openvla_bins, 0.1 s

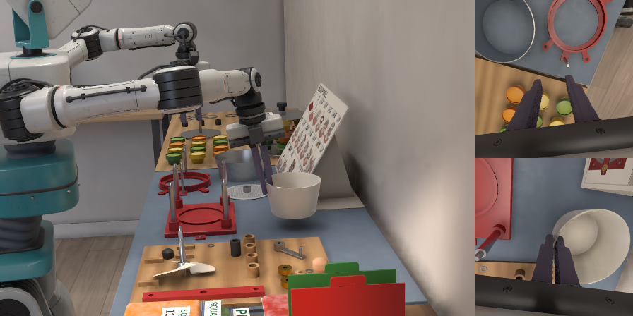R 72 71 1560, 21 94 25, 98 -22 -2, 5. L -143 -125 2029, 5 97 26, -89 16 -43, 40. Base. Camera 571, -4 -97 -26

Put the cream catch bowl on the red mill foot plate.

114 114 128 128 128 128 0 128 128 128 128 128 128 80 128 128 128
